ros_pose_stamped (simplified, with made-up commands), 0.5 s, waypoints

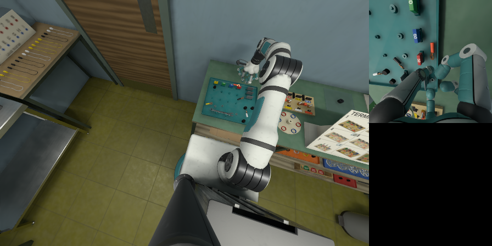R 730 -42 70, -17 5 -98, 56 -82 -14, 20, tips 0 0 146, 25 -9 108, 16 22 108, -16 22 108, -26 -9 108. Base. Camera -2 202 818, 35 10 -93, 28 -96 0
pose: {position: {x: 0.7298, y: -0.0424, z: 0.0702}, orientation: {x: -0.951, y: -0.296, z: 0.072, w: 0.050}}
gripper: {position: 0.0203}
thumb: {thumb_x: 0.0000, thumb_y: 0.0001, thumb_z: 0.1463}
index: {index_x: 0.0253, index_y: -0.0087, index_z: 0.1081}
middle: {middle_x: 0.0159, middle_y: 0.0221, middle_z: 0.1084}
ring: {ring_x: -0.0156, ring_y: 0.0222, ring_z: 0.1079}
little: {little_x: -0.0258, little_y: -0.0085, little_z: 0.1082}
base: {forward: 0.0000, left: 0.0000, turn_left: 0.000}

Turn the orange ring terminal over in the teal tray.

pose: {position: {x: 0.7355, y: -0.0270, z: 0.0689}, orientation: {x: -0.748, y: -0.658, z: 0.044, w: 0.074}}
gripper: {position: 0.0207}
index: {index_x: 0.0252, index_y: -0.0087, index_z: 0.1084}
middle: {middle_x: 0.0158, middle_y: 0.0217, middle_z: 0.1086}
ring: {ring_x: -0.0158, ring_y: 0.0223, ring_z: 0.1085}
little: {little_x: -0.0257, little_y: -0.0083, little_z: 0.1084}
base: {forward: 0.0000, left: -0.0002, turn_left: 0.000}
